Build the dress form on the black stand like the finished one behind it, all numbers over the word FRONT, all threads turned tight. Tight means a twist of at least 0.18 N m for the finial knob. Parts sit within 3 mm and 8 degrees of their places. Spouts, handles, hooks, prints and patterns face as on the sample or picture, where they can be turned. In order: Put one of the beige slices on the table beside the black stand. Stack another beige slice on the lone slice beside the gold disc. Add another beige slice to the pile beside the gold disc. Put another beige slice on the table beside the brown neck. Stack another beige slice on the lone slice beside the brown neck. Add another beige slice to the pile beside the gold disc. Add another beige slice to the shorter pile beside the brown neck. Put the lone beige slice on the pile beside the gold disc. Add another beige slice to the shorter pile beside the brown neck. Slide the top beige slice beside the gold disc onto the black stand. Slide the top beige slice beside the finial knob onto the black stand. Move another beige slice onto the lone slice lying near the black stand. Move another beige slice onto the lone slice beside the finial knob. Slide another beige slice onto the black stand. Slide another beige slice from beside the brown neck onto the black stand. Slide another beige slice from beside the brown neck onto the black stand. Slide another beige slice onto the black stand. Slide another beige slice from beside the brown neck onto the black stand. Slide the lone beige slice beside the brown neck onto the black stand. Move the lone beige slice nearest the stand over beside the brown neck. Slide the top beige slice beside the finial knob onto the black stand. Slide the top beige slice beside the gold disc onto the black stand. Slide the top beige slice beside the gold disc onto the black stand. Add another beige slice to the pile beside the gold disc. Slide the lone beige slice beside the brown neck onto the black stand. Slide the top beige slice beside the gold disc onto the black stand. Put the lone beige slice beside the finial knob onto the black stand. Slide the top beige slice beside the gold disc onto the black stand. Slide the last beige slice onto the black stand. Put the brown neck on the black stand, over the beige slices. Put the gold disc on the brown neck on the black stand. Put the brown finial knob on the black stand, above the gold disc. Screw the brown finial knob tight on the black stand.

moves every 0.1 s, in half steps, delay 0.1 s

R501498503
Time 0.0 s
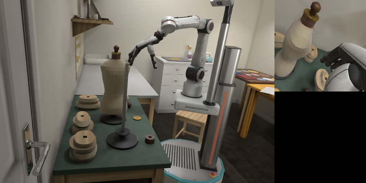C518 R516563576500600500402500521136t521485675i530648677m506649678r482650673l460647646e628495642

Ri499500500m500498500
Ri497500500m500473498r500485502l500497502
Ri494500500m501437479r501441491l502469509
Ri493500499m502422446r502416458l509424494
Rm503444439r503429424l511413455
Rm502476456r501467433l506445432
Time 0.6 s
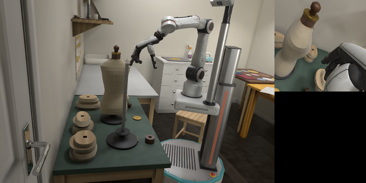C518 R516563576501600500402500521111t521484675i524647677m507585655r483590662l464610655e628495642

Rm501495483r501494464l502484451
Rm500498491l501501481
Ri499501500m500500493r501500498l501501494
R495506509500504500500t500506501i499496500r501500499l501501495
R486518520500512500500t500511501i500490500l500501496
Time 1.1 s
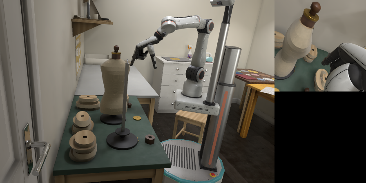C518 R516563576500600500402500521097t521484675i521644678m509562606r486557595l470555587e628495642

R471536536500522500500t500513501i500488500
R459550551502530501500t500513500i500489500
R454558560504536501500t500513500i500488500
R454558560503536503500t500513500i500495500
R453560562503536503500t500506500i500496500
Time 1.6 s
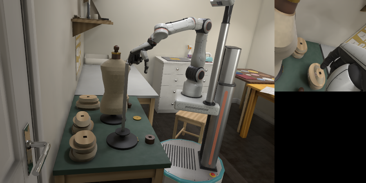C518 R506575588501600501411500545067t522505676i521624678m509562605r486557594l470555585e622494637

R453560562503538503500t500505500i500498500
R453560562503538503500t500509500i500489500m500500498r500500498l501500498
R453560562503538503500t500502500i500498500m501500500r499500500l501500500
R453560562503536503500t500511500i500490500m500500499r500500498l500500498
R453562562505536504500t500496500i500505500m500500501r500500501l500500501
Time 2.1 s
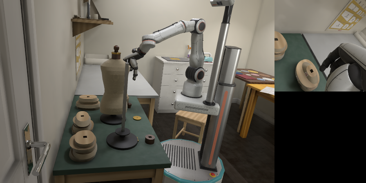C518 R493592604500600503432498573054t522515677i521618678m509562605r486557593l470555584e608496630

R453562562505538504500i500504500
R455564562503538503500
R456566560502536505500
R456568560504536506500
R463564552505530504500
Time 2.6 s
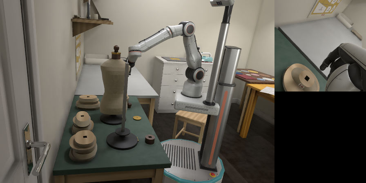C518 R481609621499600505460495592059t522512677i521621678m509562605r486557594l470555585e589502624

R475558538503522503500
R488544521501512503500
R496530509
R501516503
R502506501501500503500
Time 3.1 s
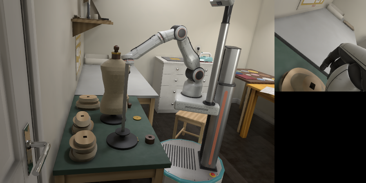C518 R476622628499600507474493596059t522511677i521621678m509562605r486557594l470555585e576509622

hold
R502498501500500500500
hold
Rt500501500
R504506501t500507500i500495500
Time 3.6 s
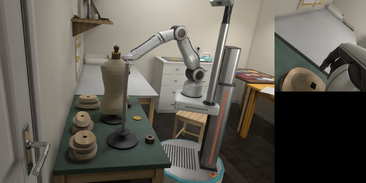C518 R476623628498600507474492596059t522511677i521621678m509562605r486557594l470555585e575510621

R503518499t500513500i500489500
R503526497t500512500i500489500
R503526499t500511500i500488500
R502520501t500509500i500488500
R502512501t500509500i500487500
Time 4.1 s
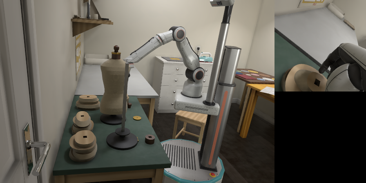C518 R476628627498600508474492596040t522525677i521609678m509562605r486557594l470555585e573511620

R502506501t500498500i500498500
Rt501513497i502483496m500500498r500501498l500500498
Rt502529493i504469491m500500495r500500496l501500496
Rt503541488i505460487r500500496l501501496
Rm500500495r500500496l501501496
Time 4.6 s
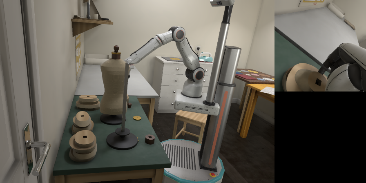C518 R476630627498600507474492596034t521527676i521603678m509562603r486557592l470555583e572512620

Rt504542488i506460487m500500496r500500496l501501496
Rm500500496r500500496
Rm500500496r500501496l501501497
Rm500500496r500501496l500501497
Rm500500496r500501496l500501497
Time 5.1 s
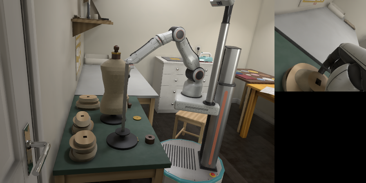C518 R476630627498600507474492596033t521528676i522603678m509562596r486557586l470557577e572512620

Rm500500496r499501496l500501497
hold
R503490503m500501497r499502498l500501498
R504470501500498500500
R519456490499490502500
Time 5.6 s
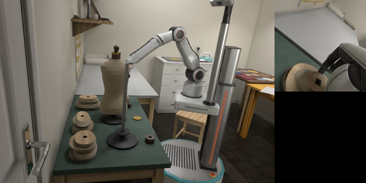C518 R476629627498600507474492596033t521528676i522603678m509563590r486559580l469559573e573512620

R541454475497478503500m500501500r500502499
R557466462494470504500
R562482455492466505500
R559494450494466504500
R559496445495466502500
